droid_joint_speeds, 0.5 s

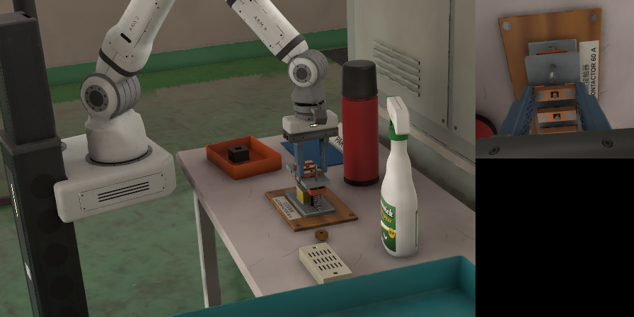R joints 53 30 108 -1 42 -130, 366 -403 905, -1 0 -100, -98 21 1, 42. Torso joints 481. Camera -471 -1783 1553, 40 84 -36, 89 -46 -8

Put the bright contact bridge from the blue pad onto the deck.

[0.00, -0.01, 0.00, 0.00, 0.01, 0.00, 0.48, 0.000]
